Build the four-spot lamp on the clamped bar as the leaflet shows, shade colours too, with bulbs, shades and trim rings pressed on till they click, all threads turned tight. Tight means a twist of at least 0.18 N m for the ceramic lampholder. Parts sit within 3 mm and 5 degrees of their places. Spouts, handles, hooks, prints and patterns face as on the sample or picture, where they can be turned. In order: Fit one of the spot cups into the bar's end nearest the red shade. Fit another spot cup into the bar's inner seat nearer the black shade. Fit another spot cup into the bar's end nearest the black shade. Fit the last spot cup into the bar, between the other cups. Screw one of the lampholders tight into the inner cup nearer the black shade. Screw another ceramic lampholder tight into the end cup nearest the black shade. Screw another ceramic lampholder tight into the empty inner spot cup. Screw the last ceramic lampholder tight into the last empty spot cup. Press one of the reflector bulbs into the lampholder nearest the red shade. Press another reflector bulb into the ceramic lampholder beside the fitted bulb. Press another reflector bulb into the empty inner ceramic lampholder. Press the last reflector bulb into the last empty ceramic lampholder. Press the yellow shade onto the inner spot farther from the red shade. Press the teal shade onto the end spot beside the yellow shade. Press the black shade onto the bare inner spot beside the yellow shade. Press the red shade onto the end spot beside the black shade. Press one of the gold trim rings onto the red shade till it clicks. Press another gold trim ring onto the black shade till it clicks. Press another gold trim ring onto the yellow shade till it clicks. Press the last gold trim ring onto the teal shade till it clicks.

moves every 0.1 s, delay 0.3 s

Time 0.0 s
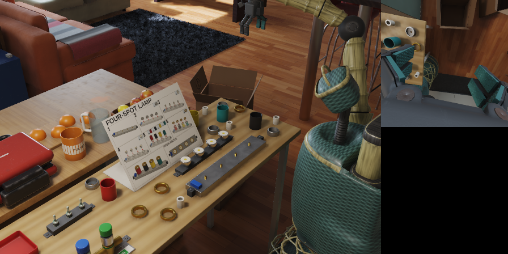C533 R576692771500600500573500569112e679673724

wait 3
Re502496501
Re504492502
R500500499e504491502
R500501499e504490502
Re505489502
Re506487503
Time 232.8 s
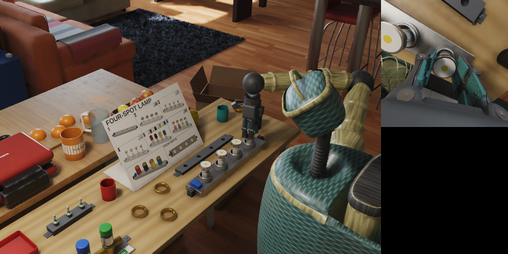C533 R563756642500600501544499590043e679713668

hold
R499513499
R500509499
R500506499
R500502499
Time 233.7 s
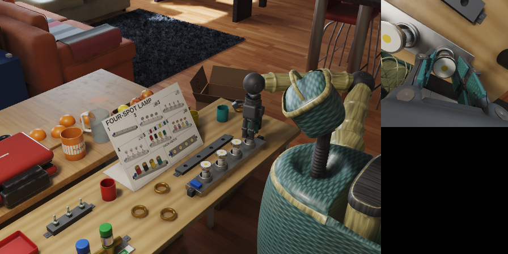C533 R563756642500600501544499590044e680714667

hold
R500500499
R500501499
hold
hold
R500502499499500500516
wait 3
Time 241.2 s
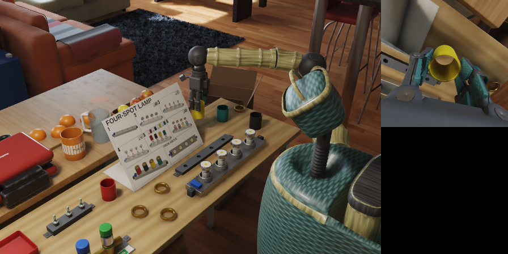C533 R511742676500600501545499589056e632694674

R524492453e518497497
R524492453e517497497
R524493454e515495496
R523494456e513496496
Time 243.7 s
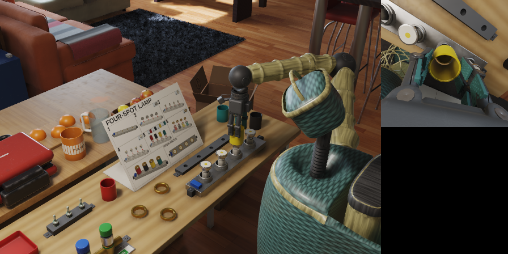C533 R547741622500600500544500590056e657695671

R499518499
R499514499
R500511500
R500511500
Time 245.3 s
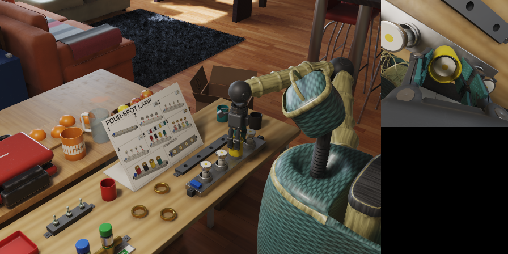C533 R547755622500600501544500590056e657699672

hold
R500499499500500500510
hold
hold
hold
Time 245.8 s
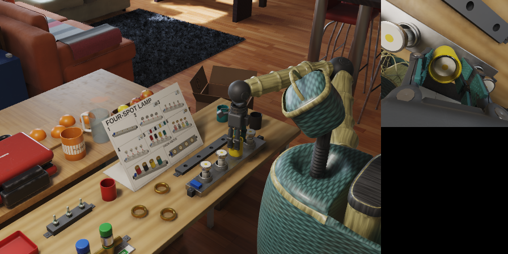C533 R547755622500600500544500590056e657699672

R499496500
R500490500
R500485499
R500483499
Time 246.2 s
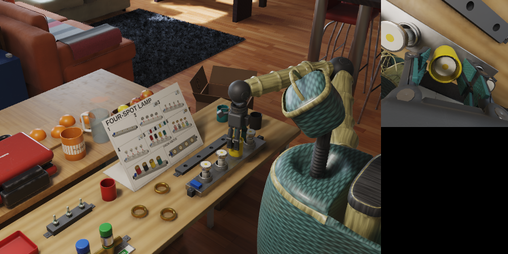C533 R547754622500600500544500590066e657699672

R499488499
R499495499
R500499500
hold
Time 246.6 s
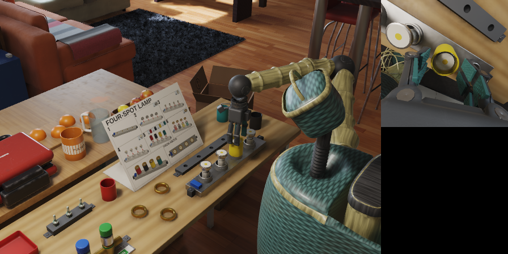C533 R547748622500600500544500590066e657697671

R500500500500500500476
hold
hold
hold
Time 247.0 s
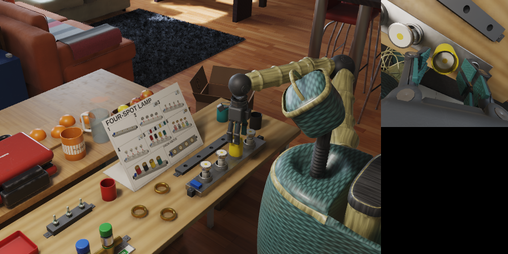C533 R547748622500600500544500590061e657696671

R500502499
R500506499
R500510499e499506502
R500512500e499508503
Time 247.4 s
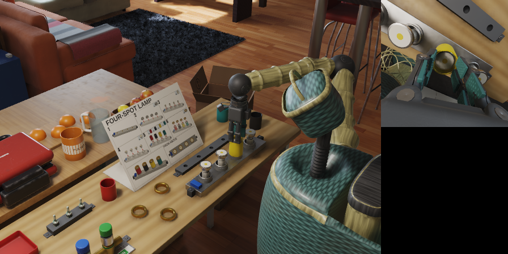C533 R547748622500600500544500590042e657696671

R500515500
R500517500
R500518500
hold
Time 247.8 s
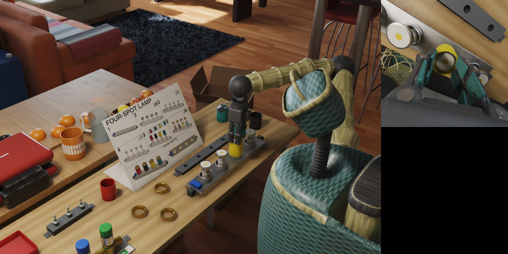C533 R547749622500600501544500590043e657698672

hold
R500512500
R500507500
R500501500
R500496500500500500525
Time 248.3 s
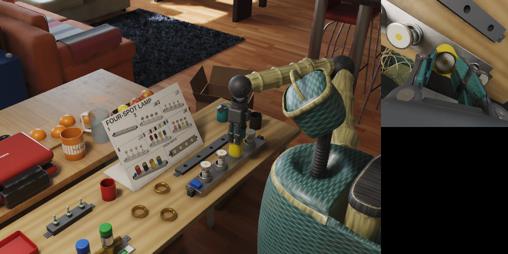C533 R547749622500600501544499590043e657697671

R500495499
hold
hold
R499501500
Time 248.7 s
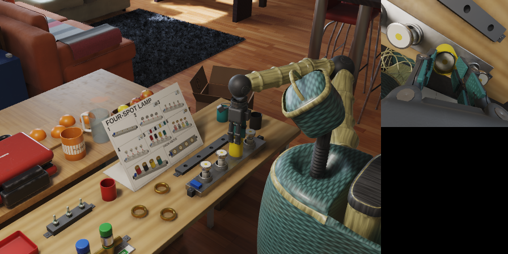C533 R547748622500600500544500590046e657697671

R499508500
R500514500
R500515500
R500513500
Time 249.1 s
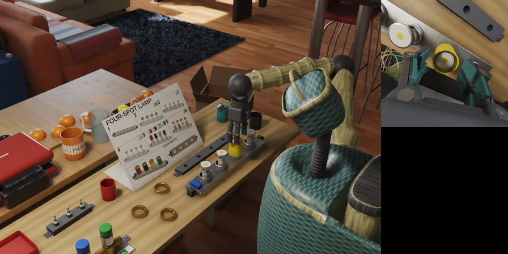C533 R547748622500600501544500590068e657697671

R500507499
R500502499
hold
R500500500500500500491
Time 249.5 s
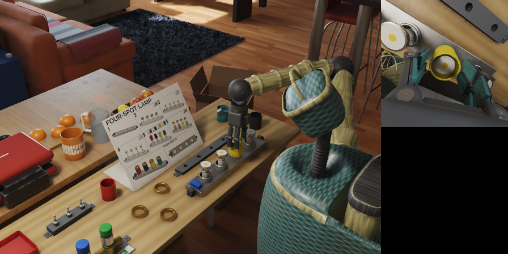C533 R547754622500600501544500590068e657699672

hold
hold
hold
R499500499500500500460
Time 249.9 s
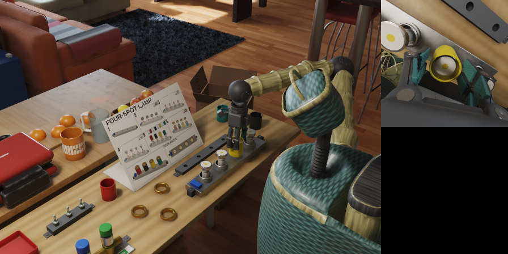C533 R547754622500600501544500590058e657699672

R499500499500500500460
R499500499500500500490
R499500499500500500490
R499500499500500500490
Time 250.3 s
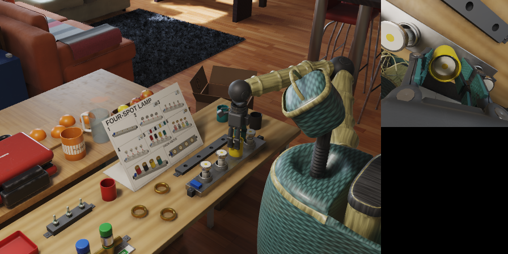C533 R547754622500600501544499590056e657699672

Re499505502
hold
hold
hold
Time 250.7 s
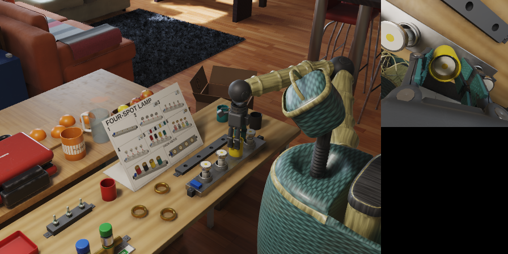C533 R547754622500600501544499590056e657699672

hold
hold
R500499499
hold
hold
R500500499
R500501499
hold
hold
R500501499500500500515
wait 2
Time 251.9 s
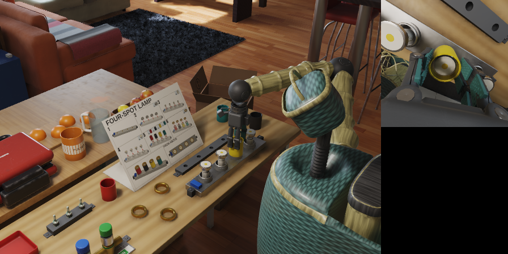C533 R547754622500600501544499590056e657700672

hold
R500494500
R500484500
R499476502
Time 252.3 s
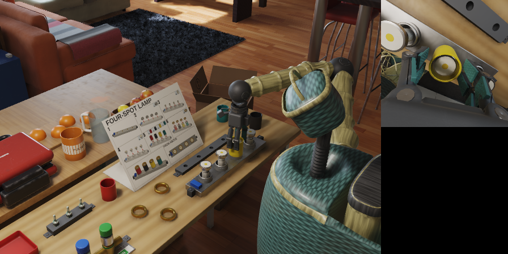C533 R548755622500600501544500590071e657700672

R498473506
R498479516500500499505
R496489531
R496498542500500500500
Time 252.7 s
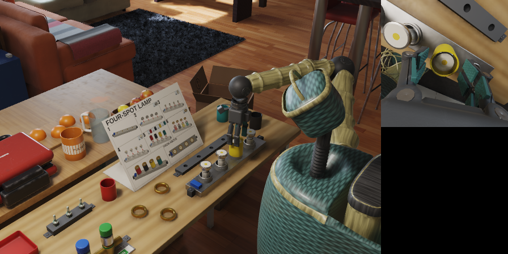C533 R547747623500600501545500590071e658697671

R495504548e508515502
R495507550e506515503
R494508551e504511502
R494508551e502509502
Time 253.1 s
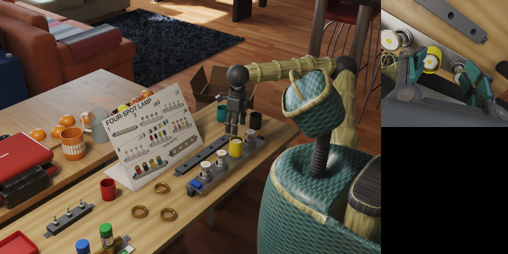C533 R546743638500600500545500590076e661700671

R494507551
R494507551
R494507550
R494507550
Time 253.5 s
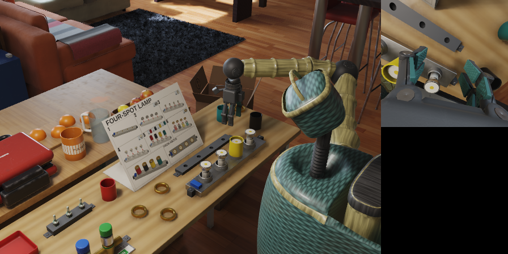C533 R543746660500600500544500590076e662704672

R494507550e491506504
R495508549
R495507546501500500500
R495505539
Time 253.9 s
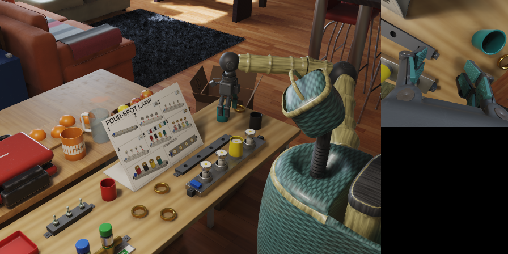C533 R540749682500600500544500590076e659706673

R496504531
R497503523
R498502515
R498501507
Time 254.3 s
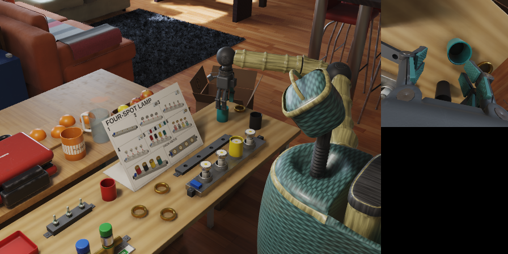C533 R538752701500600499545501590076e655706674

R499500502
hold
hold
R499508499
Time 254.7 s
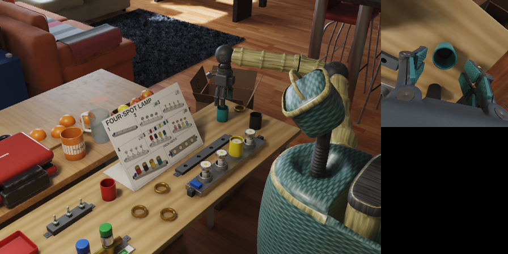C533 R538753707500600500545500590076e653706675

R498516498
R499521499e501509502
R500520499e501510502
R500516499
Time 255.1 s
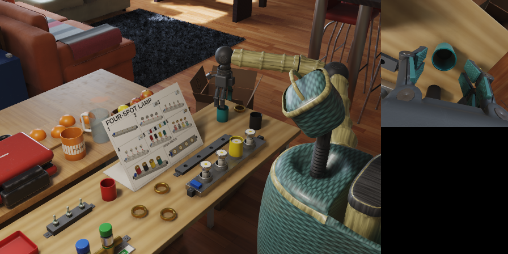C533 R537756706500600500544500590076e653707675

R500510499
R500504499
hold
R500500500500500500460
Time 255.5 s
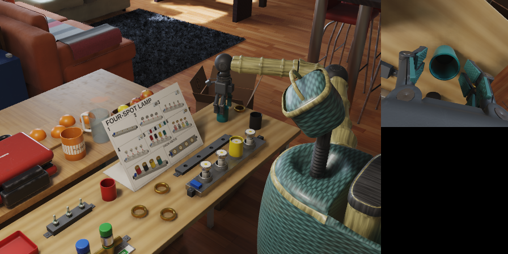C533 R537764706500600500545500590076e654710675

R500500499500500500460
R499500499500500500460
R499500499500500500460
R500500500500500500490
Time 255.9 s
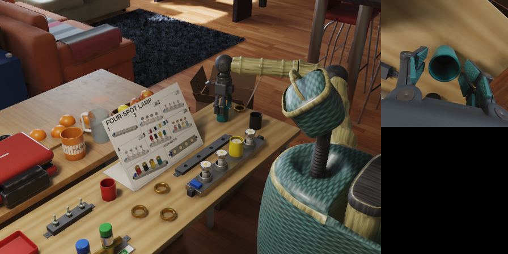C533 R537764706500600500545500590056e654710675

R500500500500500500490
R500500499500500500490
hold
hold
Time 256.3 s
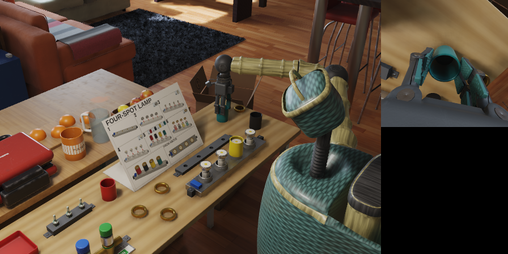C533 R537764706500600500545500589055e654710675

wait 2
R500489499
R500477498
R501465493
R503460485e503490497
R506462474e508492496
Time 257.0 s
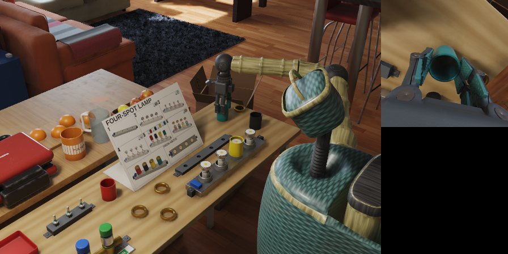C533 R537760706500600500545500590055e654708675

R509469464e512493495
R511479456e515497495
R512486451e516501496
R512491450
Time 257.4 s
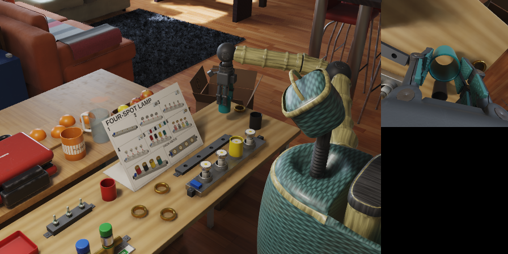C533 R540744696500600501545499589055e657704673

R512491450
R512491449
R512491450
R512492453
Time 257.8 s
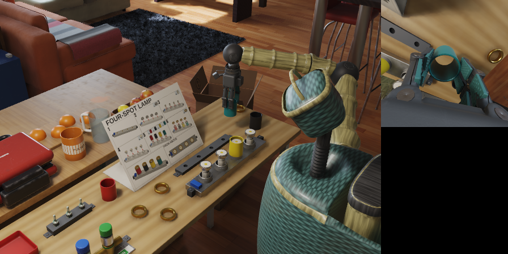C533 R546740675500600501545499590055e664704671

R511492457e506498497
R508494465e503500499
R506495472
R504497481
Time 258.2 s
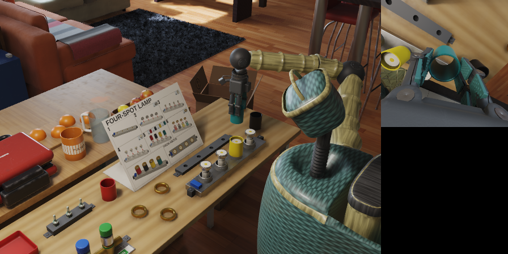C533 R551736655500600501545499590055e668703670

R503498488
hold
R500499498
hold
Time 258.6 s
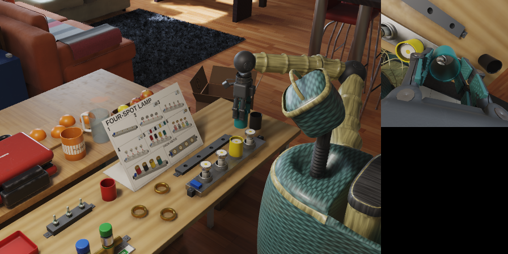C533 R554735646500600501545500589055e669702669

hold
R508501496
R516503492
R520504490
R518505490
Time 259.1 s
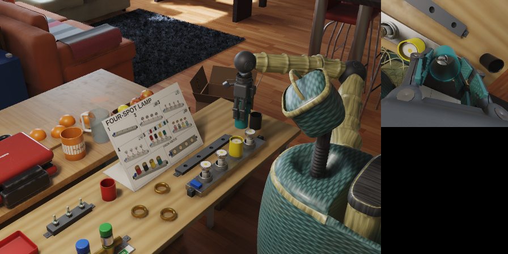C533 R554735646500600500545500590055e670703669

R512507493
R507509496
R503511498
R500513499
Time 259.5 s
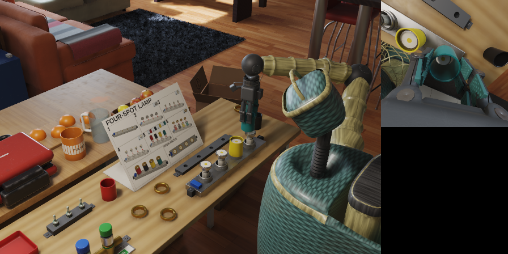C533 R562737642500600500545500590055e677707667

R500518499
R500523499
R500522500
R500518500
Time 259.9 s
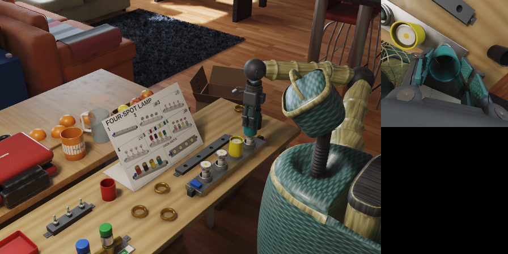C533 R563743642500600500545500590055e679709667

R500514499e501508501
R499511499e500509502
R499511500e501506501
R500511499
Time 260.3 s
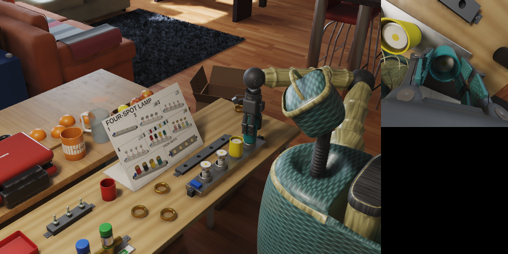C533 R563752642500600500545500590055e680713667

R500511500
hold
hold
R500506500
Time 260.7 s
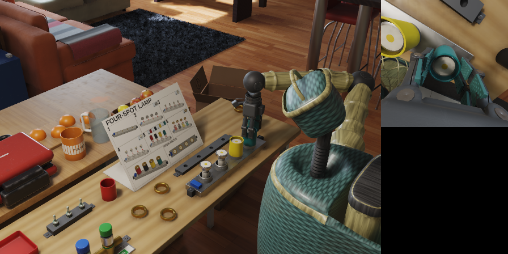C533 R563754642500600501545499589055e680714668

R500502500
R500500500
R500498500
hold
hold
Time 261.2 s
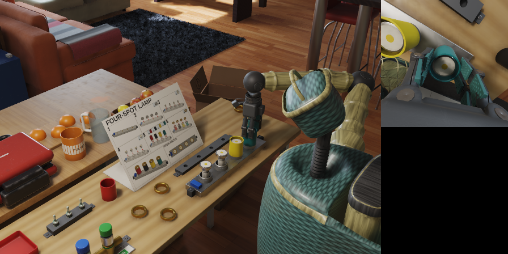C533 R563754642500600501545499589055e680714668

R500499500
R500501500
hold
hold
R500501500500500500516
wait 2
R499500499
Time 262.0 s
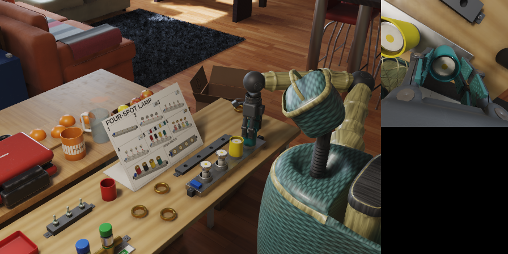C533 R563754642500600501545499589057e680714668

R499494499
R500484499
R501476502
R501473506
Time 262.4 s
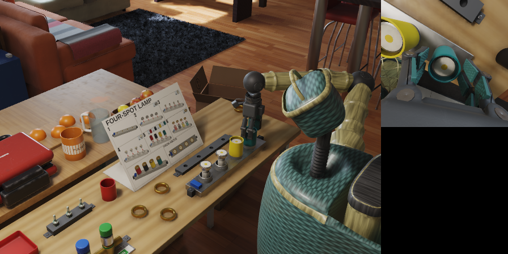C533 R563754642500600501545499589071e680713668

R503479515499500500505
R507490529
R511500540500500499500
R512506546
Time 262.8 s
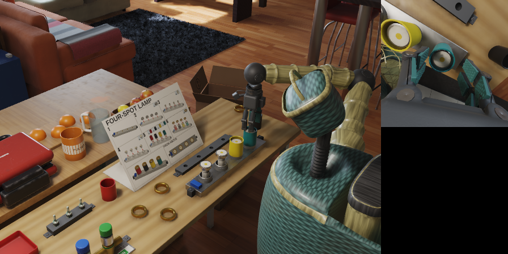C533 R564744645500600500545500589073e680711667

R511508548
R512509549
R512510547
R511510544
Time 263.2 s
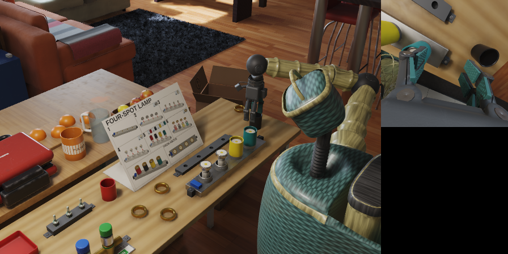C533 R569745664500600500545500589076e685716665

R510510537
R508510529
R505509520
R502508511
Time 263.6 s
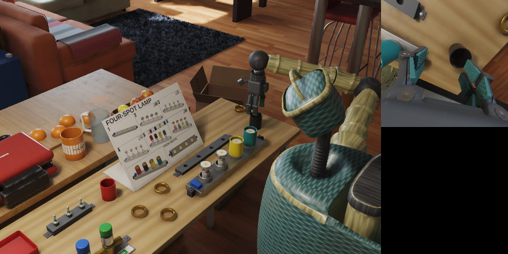C533 R573749683500600499545501589076e689720664

R500505504
Re500506501
hold
hold
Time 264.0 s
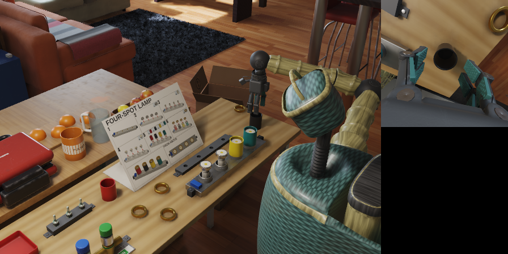C533 R575753689500600500545500589076e689721664

hold
R501508500
R501517500
R501522500
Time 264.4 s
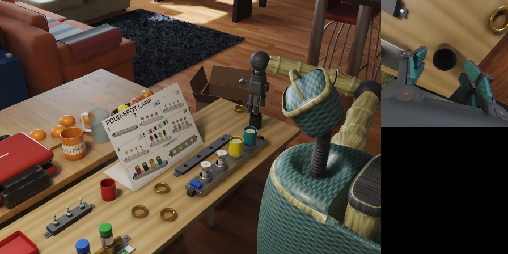C533 R575753689500600500545500589076e689723664

R500520499
R500516499
R500511499
R500505500
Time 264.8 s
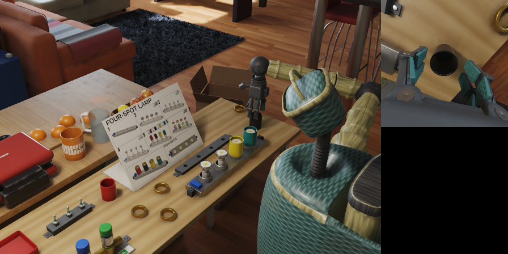C533 R575761690500600500545500589076e691725664

R500501500
hold
R499499499500500500460
R499499499500500500460
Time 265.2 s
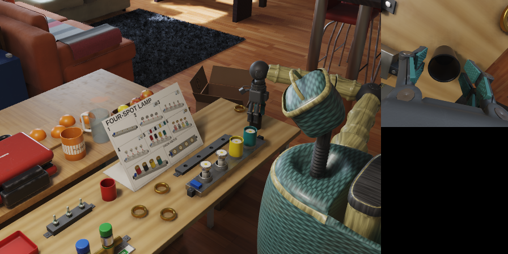C533 R575764690500600500545500589076e691726663

R500500499500500500460
R500500499500500500460
R500500499500500500490
R500500500500500500490
